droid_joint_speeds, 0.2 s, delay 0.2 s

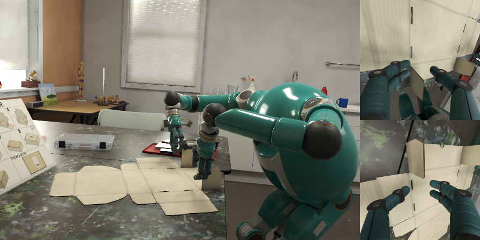R joints 80 74 -41 115 100 -75 -33, 475 -145 826, 0 47 -88, 0 88 47, 40, tips 0 -30 145, 12 28 146, -12 28 146. L joints 88 73 -51 114 -78 70 -32, 480 122 826, -1 -48 -88, 0 -88 48, 40, tips 0 29 145, 12 -28 146, -12 -28 147. Torso joints 342. Base. Camera 854 1056 1144, -30 -94 -15, -95 30 6

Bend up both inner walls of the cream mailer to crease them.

[-0.27, 0.19, 0.15, -0.70, 0.24, -0.16, -0.93, 0.68, 0.000, 0.000, 0.000, 0.000, 0.000, 0.000, 0.000, 0.000, 0.000, -0.27, 0.25, 0.11, -0.63, 0.31, 0.17, -0.94, 0.68, 0.000, 0.000, 0.000, 0.000, 0.000, 0.000, 0.000, 0.000, 0.000, 0.000, 0.000, 0.000, 0.00]
